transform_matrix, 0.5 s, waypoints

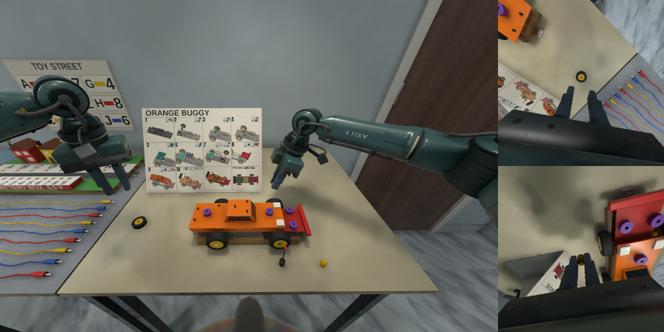R 516 -82 89, 0 30 -95, -100 -2 -1, 13. L 419 320 159, 0 0 -100, -44 90 0, 27. Base. Head 0 35. Camera 117 0 433, 82 0 -57, 0 -100 0
right matrix: 0.026 -1.000 0.002 0.516 -0.955 -0.024 0.297 -0.082 -0.297 -0.010 -0.955 0.089; gripper: 0.013
left matrix: -0.897 -0.443 -0.003 0.419 -0.443 0.897 -0.002 0.320 0.003 0.000 -1.000 0.159; gripper: 0.027
base: 0.000 0.000 0.000
head: 0.001 0.610

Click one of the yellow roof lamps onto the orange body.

right matrix: 0.012 -1.000 -0.007 0.432 -0.958 -0.013 0.288 -0.010 -0.288 0.003 -0.958 0.138; gripper: 0.007
left matrix: -0.897 -0.443 -0.002 0.419 -0.443 0.897 -0.001 0.320 0.002 0.000 -1.000 0.159
head: 0.004 0.610
